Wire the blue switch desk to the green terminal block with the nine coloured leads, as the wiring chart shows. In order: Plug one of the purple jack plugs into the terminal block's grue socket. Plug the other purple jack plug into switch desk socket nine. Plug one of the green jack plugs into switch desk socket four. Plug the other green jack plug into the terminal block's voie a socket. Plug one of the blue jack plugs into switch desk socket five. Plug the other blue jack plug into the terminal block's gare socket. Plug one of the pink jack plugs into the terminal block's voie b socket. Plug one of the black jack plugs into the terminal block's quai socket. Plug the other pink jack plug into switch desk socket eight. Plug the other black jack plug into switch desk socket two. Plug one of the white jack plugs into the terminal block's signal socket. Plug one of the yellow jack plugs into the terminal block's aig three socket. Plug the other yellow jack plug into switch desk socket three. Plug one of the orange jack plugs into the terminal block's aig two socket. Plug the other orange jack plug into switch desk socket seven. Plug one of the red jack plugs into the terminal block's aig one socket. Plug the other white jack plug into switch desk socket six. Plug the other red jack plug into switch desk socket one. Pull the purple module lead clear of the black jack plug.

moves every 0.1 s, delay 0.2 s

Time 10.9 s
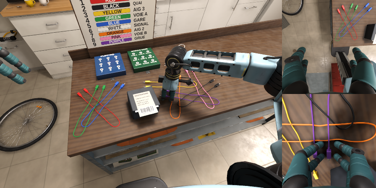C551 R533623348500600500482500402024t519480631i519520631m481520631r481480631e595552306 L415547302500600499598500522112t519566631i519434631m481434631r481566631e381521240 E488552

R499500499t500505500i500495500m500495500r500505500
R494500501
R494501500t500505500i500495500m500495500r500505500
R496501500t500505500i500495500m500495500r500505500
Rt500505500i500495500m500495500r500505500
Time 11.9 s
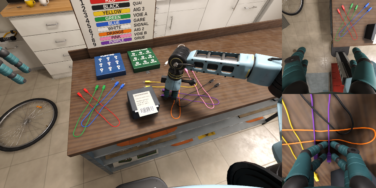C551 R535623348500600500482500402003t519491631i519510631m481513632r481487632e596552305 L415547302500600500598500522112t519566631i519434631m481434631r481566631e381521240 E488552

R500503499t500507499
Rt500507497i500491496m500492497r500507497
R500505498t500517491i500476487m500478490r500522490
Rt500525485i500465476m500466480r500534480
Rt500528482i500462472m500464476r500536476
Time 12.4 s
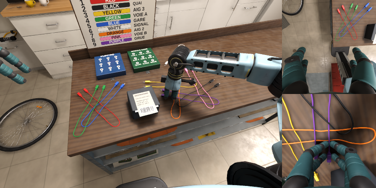C551 R535623348501600500482500402000t519493633i519509633m481513631r481487631e596552305 L415547302500600500598500522112t519566631i519434631m481434631r481566631e381521240 E488552

R501504498500500501500
R501502499500500502500t500525484i500465474
R501501499
R501497499
R501485499500500500500
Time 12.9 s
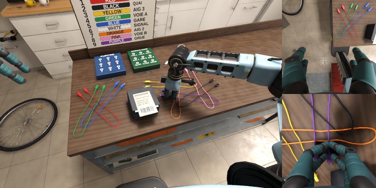C551 R535623348500600500482500402000t518496631i519506631m481511631r481489631e596552305 L415547302500600500598500522112t519566631i519434631m481434631r481566631e381521240 E488552

R500470502500498498500
R500451509500491494500e490479507 Le500501501
R499438518499482490500
R499434531500474486500
R498438541500468483500
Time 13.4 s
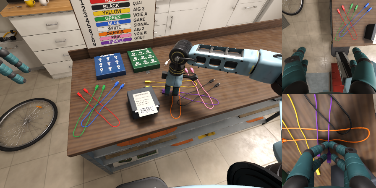C551 R535615349502600500485500401000t518496631i519506631m481511631r481489631e596549305 L415547302500600500598500522112t519566631i519434631m481434631r481566631e381521240 E488552

R498447550503464480500
R498457555505462479500
R497468558508461479500
R497476559511460480500
R497483560513460482500
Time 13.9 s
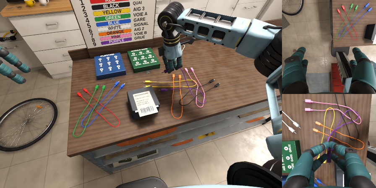C551 R535591367524597508530500405000t519496631i519506631m481511631r481489631e581538312 L415547302500600499598500522112t519566631i519434631m481434631r481566631e381521240 E488552

R497488560516459483500
R496494560518459485500
R494498561519459487500
R491501562520460489500
R486505561521462491500
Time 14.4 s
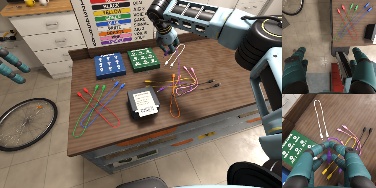C551 R534584393533585541577500437000t519496631i519506631m481511631r481489631e569536315 L415547302500600500598500522112t519566631i519434631m481434631r481566631e381521240 E488552

R476517550520464494500
R467529536518468496500
R468539518514476498500
R474543504510484500500
R483539497e494517502
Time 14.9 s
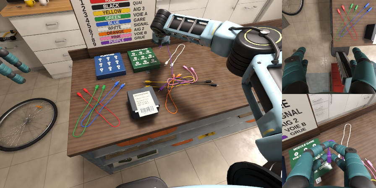C551 R526589417512567573599500484000t519496631i519506631m481511631r481489631e566542316 L415547302500600500598500522112t519566631i519434631m481434631r481566631e381521240 E488552

R491532496503495500500
R497520498
R500511499500499500500
hold
hold
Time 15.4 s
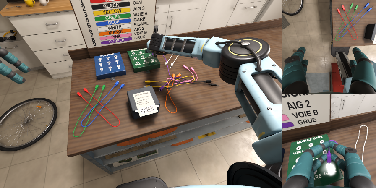C551 R518603418501560580600499499000t519496631i519506631m481511631r481489631e564549317 L415547302500600500598500522112t519566631i519434631m481434631r481566631e381521240 E488552

hold
hold
R500501499501500500500
R499502499502500500500
R499503499
R500503498
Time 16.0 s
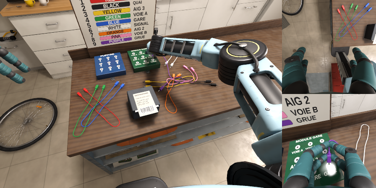C551 R518605418501560580600500499000t519496631i519506631m481511631r481489631e564549317 L415547302500600500598500522112t519566631i519434631m481434631r481566631e381521240 E488552

R501504497
R501504497
R501503496
R500502494
R501501493
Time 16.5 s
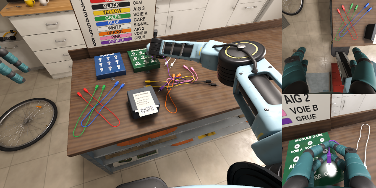C551 R518606418501559581600500499000t519496631i519506631m481511631r481489631e564550317 L415547302500600500598500522112t519566631i519434631m481434631r481566631e381521240 E488552

R501500491
R500500488
R500501487
R500503487
R502504489
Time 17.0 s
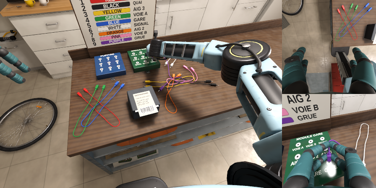C551 R518606415501558581600500499000t519496631i519506631m481511631r481489631e566549317 L415547302500600499598500522112t519566631i519434631m481434631r481566631e381521240 E488552

R502505493
R501506496
R500506498
hold
hold
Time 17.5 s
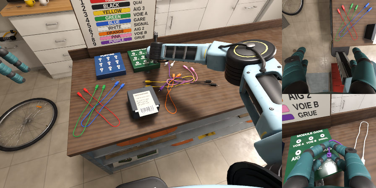C551 R518607413501558581600500499000t519496631i519506631m481511631r481490631e568549316 L415547302500600500598500522112t519566631i519434631m481434631r481566631e381521240 E488552

hold
hold
hold
hold
hold
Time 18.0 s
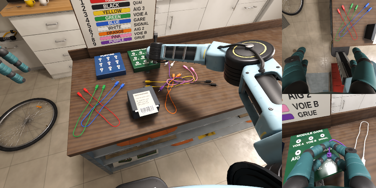C551 R518607413501558581600500499000t519496631i519506631m481511631r481490631e568549316 L415547302500600500598500522112t519566631i519434631m481434631r481566631e381521240 E488552

R501505498
R501508499
R501510499
R501512500
R501513501
R501511502
R501511502
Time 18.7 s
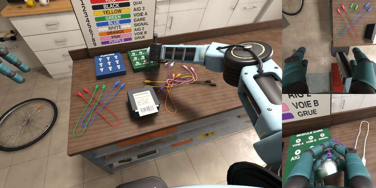C551 R518608413501558581600500499000t519496631i519506631m481511631r481490631e567551317 L415547302500600500598500522112t519566631i519434631m481434631r481566631e381521241 E488552

R501512503
hold
hold
hold
R501506501t500523485r500534477
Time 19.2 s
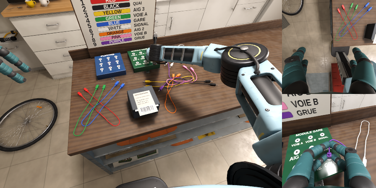C551 R518609415501558581600500499000t518496631i519506631m481511631r481490631e566551318 L415547302500600500598500522112t519566631i519434631m481434631r481566631e381521242 E488552

R501501499t500515490i500475483m500473484r500526485
R500500499t500497498i500496495m500493495r500506496
R501498497t500485501i500512500m500507500r500492501
R501493490t500484501i500515500m500509500r500489500
R501484480t500485502i500515501m500509501r500489501
R503472466499500500500t500495500i500507500m500505500r500494500
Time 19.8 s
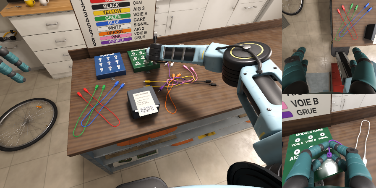C551 R517609413501559581600500499002t519491630i519509630m481514630r481488630e567550316 L415547302500600499598500522112t519566631i519434631m481434631r481566631e381520240 E488552

R507463454496500501500i500502500m500501500r500499500
R513458446490500501500i500499500
R519458441484500500500t500501500
R525462439478500500500e539472479
R528466438474500500500e535475478
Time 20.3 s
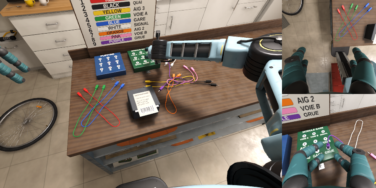C551 R519598399501562578600500499026t519479631i519521631m481521631r481479631e579543313 L415547302500600499598500522112t519566631i519434631m481434631r481566631e381521240 E488552

R530472438471500500500e531480478
R531476437469500500500
R532480436468500500500
R533483435468500500500
R533486434469500500500
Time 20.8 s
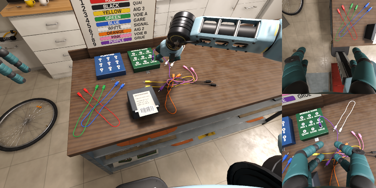C551 R530585373500585553600500499024t519480631i519520631m481520631r481480631e595533303 L415547302500600499598500522112t519566631i519434631m481434631r481566631e381521240 E488552

R533488434471500500500
R532490437475500500500
R529492442479500500500
R523493452485500500500
R518495463489500500500
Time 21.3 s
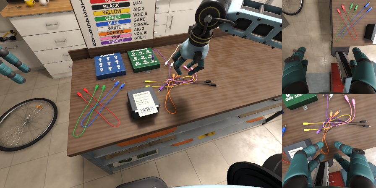C551 R544580345500599515600500499024t519480631i519520631m481520631r481480631e607534293 L415547302500600499598500522112t519566631i519434631m481434631r481566631e381521240 E488552

R511497477
R506498488496500499500
hold
hold
R500500499
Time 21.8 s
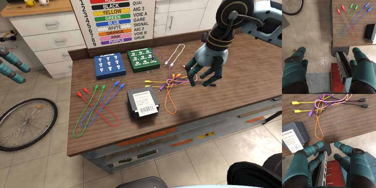C551 R551578331499600502600501499024t519480631i519520631m481520631r481480631e613537287 L415547302500600499598500522112t519566631i519434631m481434631r481566631e381521240 E488552

hold
B501497497
B503487487
B505473473
B507460460
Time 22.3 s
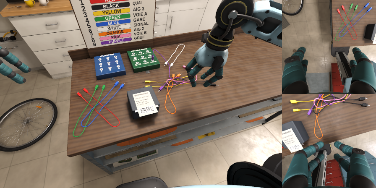C551 R551578331500600500600500499024t519480631i519520631m481520631r481480631e613537287 L415547302500600500598500522112t519566631i519434631m481434631r481566631e381521240 E488552

B509451451
R505501500 B510445446
B509444445
B509447448
B508455454
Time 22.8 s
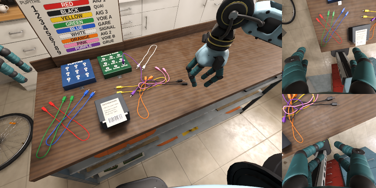C551 R552578331500600500600500499024t519480631i519520631m481520631r481480631e618537285 L416547302500600499598500521112t519566631i519434631m481434631r481566631e385520244 E488552

R498498497500500500500 B506465464
B504478477
B502490490
R495498498 B505491490
B511481479
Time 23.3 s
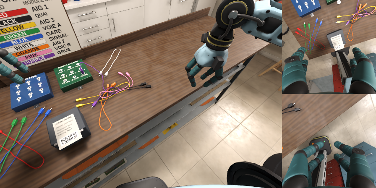C551 R550578330499600500600501499024t519480631i519520631m481520631r481480631e611537286 L415547301499600499598501521112t519566631i519434631m481434631r481566631e378521239 E488552

B518468464
B523458453
B526451446
B527448443
B526450445
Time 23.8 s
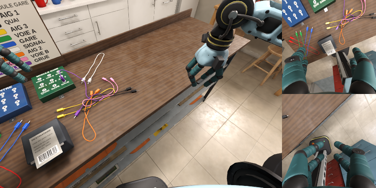C551 R552578331500600500600500499024t519480631i519520631m481520631r481480631e615537288 L416547303501600500598500522112t519566631i519434631m481434631r481566631e383520242 E488552

B522457452
B517466462
B512478475
B505491489
hold
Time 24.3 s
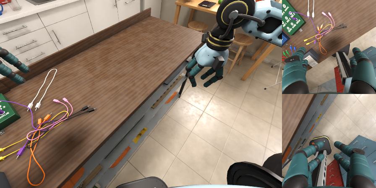C552 R551578330500600500600500499024t519480631i519520631m481520631r481480631e612537286 L415547301500600499598500522112t519566631i519434631m481434631r481566631e379521239 E488552

hold
hold
hold
hold
hold
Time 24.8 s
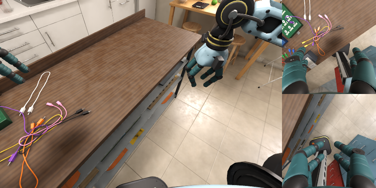C551 R551577331500600500600500499024t519480631i519520631m481520631r481480631e614537288 L415547302500600500598500522112t519566631i519434631m481434631r481566631e382521241 E488552

hold
hold
E507499
E526497
E555494
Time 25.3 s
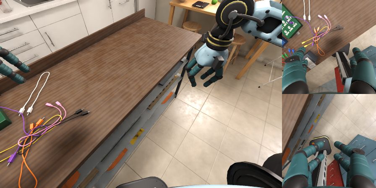C551 R551578331500600500600500499024t519480631i519520631m481520631r481480631e613537287 L415547302500600500598500522112t519566631i519434631m481434631r481566631e381521240 E488552

E587491
E616488
E638486
E651485
E654484
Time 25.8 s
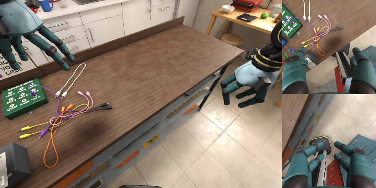C549 R580579309500600500594500467024t519480631i519520631m481520631r481480631e624537247 L442548325500600499599500489112t519566631i519434631m481434631r481566631e390521277 E506550

E646485
E628487
E602490
E570493
hold
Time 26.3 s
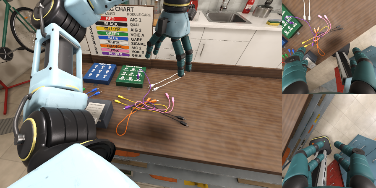C545 R611580226500600500542500409024t519480631i519520631m481520631r481480631e598539152 L527549337500600500561500421112t519566631i519434631m481434631r481566631e456523341 E552545

hold
hold
hold
hold
hold
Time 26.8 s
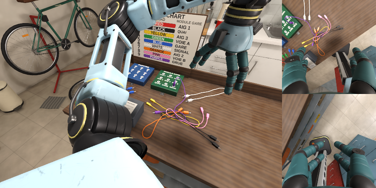C543 R607581199500600500519500402024t519480631i519520631m481520631r481480631e577540130 L552550327500600500541500409112t519566631i519434631m481434631r481566631e485523348 E566544

hold
L495508504t500489500i500511500m500511500r500489500
L491518509500501500500t500488500i500512500m500512500r500488500
L485530515500502500500t500489500i500511500m500511500r500489500
L480539520500504500500t500489500i500511500m500511500r500489500
L477544523500505500500t500489500i500511500m500511500r500489500
L476545524500507500500t500489500i500511500m500511500r500489500
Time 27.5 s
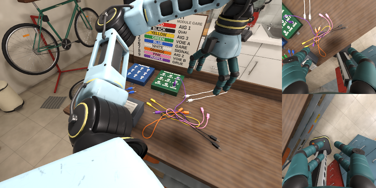C543 R607581199500600500518500402024t519480631i519520631m481520631r481480631e576540130 L549557330499600500539500408091t519553631i519446631m481446631r481554631e481527350 E566544

L476546523500508500500t500489500i500510500m500510500r500489500
L477546523500508500500t500489500i500511500m500511500r500489500
L477546523500508500500t500489500i500511500m500511500r500489500
L477546523500508500500t500488500i500511500m500511500r500489500
L477547522501508500500t500488500i500512500m500512500r500488500
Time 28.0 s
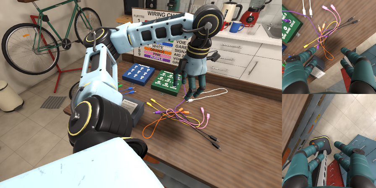C543 R607581199500600500518500402024t519480631i519520631m481520631r481480631e577540130 L540576340500600499529499404057t519535631i519462632m481462632r481538632e468541352 E566544

L478547521501508500500t500494499i500512499m500512499r500488499
L479548520501508500500t500495499i500506499m500506499r500494499
L480549519501507500500t500497500i500506500m500506500r500494500
L482549516501506500500t500494499i500508498m500508498r500492498e479517490
L485547513500505499500t500499500i500503500m500503500r500497500
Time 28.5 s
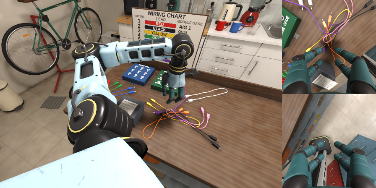C543 R607581199500600500518500402024t519480631i519520631m481520631r481480631e577540130 L531597350500600499518499402030t519522631i519476631m481476631r481524631e456551350 E566544

L490540508t500493498i500510497m500510497r500490497
L494531505t500501501i500499501m500499501r500501501
L497520502501501500500t500502501
L499510500
hold
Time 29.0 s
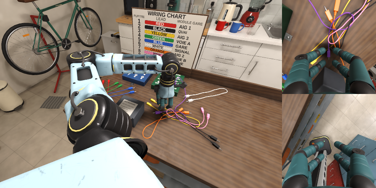C543 R607581199500600500518500402024t519480631i519520631m481520631r481480631e577539130 L526614354500600499512499401018t519517631i519483630m481483630r481517630e450556347 E566544

hold
L499500499r500501500
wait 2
L481507497500499500500
L465514495
L460518494e464519475
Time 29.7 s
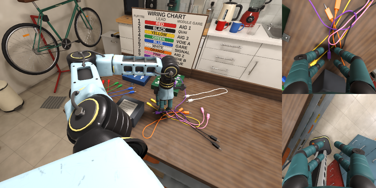C543 R607581199500600500518500402024t519480631i519520631m481520631r481480631e577539130 L526616354500600500512500401023t519520631i519480631m481480631r481520631e450556347 E566544

L467518494500499500500e471516478
L480517496
L491515498
L497511499
L500506500
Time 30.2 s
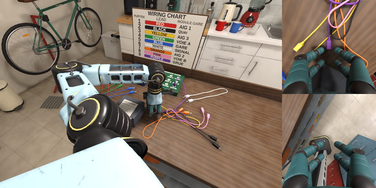C543 R608580199500600500518500402024t519480631i519520631m481520631r481480631e577540130 L514623353501600500513500401023t519520631i519480631m481480631r481520631e439562339 E566544

L507502501
L515501502e516488514
L522501502i500499500m500499500
L525501503
L526501503t500501500
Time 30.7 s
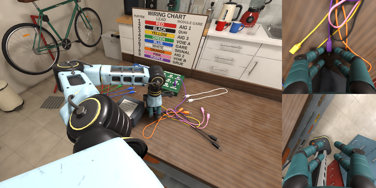C543 R608581199500600500518500402024t519480631i519520631m481520631r481480631e577540130 L515626353500600500514500401023t519520631i519480631m481480631r481520631e441561341 E566544

L526501503
L525500503
L523500503m500499500r500501500
L513501501
L501501499t500496500i500504500m500504500r500495500
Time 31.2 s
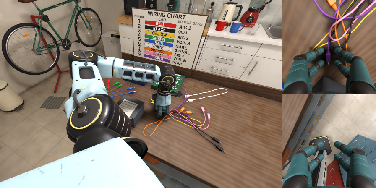C543 R608581199500600500518500402024t519480631i519520631m481520631r481480631e577540130 L526626354500600500514500401024t518520631i519480631m481480631r481520631e452556348 E566544

L494501499r500495500
L493501499t500495500i500505500m500505500r500495500
Lt500495500i500505500m500505500r500495500
L496502500t500495500i500505500m500505500r500495500
Lt500495500i500505500m500505500
